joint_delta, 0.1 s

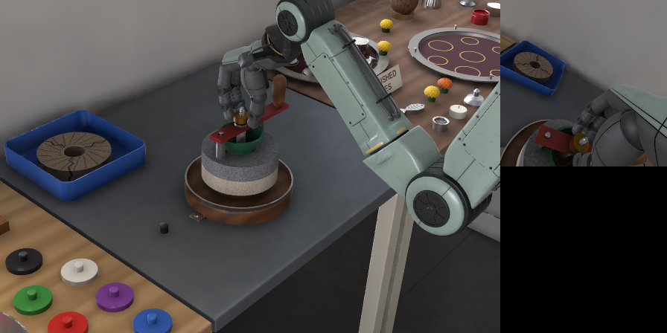R joints 71 15 116 -9 -94 11, 245 -526 167, 0 -1 -100, 7 -100 1, 21, tips 13 34 148, 34 75 150, 8 72 149, -13 52 67. Torso joints 721. Base. Camera 871 519 854, -44 -71 -55, -86 50 4

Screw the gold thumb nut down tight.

R499501499501500500514t505493500i498510499m501512500r500498506 B500500500
